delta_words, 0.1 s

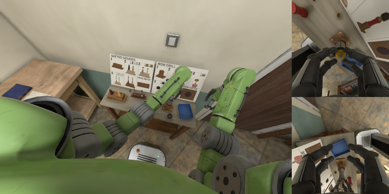R 419 574 302, -1 100 0, -39 -1 -92, 36, tips 19 -25 147, 18 26 147, -18 26 147, -18 -26 147. L 199 638 390, 0 100 0, 81 0 58, 16, tips 18 16 147, 18 -16 147, -18 -16 147, -18 16 147. Base. Camera 807, 0 85 53, 100 0 0

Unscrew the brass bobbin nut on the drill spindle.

R right 0 close 1t500500500i500500500m500500500r500500500 L down 2 away 1 tipaway 0 open 1t500500500i500500500m500500500r500500500 B500500500
